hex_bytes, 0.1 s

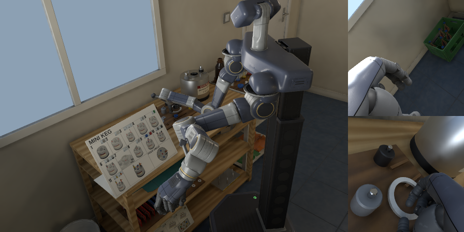R -85 960 1632, 1 99 10, 39 -10 92, 9, tips 17 30 107, 18 64 108, 6 43 75, -10 40 66, -22 39 60. L -66 721 621, 0 100 0, 93 0 37, 45, tips 15 -17 124, 24 -76 126, 7 -77 125, -10 -40 66, -21 -39 60. Base. Camera 979, -4 52 85, 100 8 0

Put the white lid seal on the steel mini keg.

7FF7F7832800800800E85800800800800800800800800800800800800800800800800800800800800800899800800800800800800800800800800800800800800800800800800
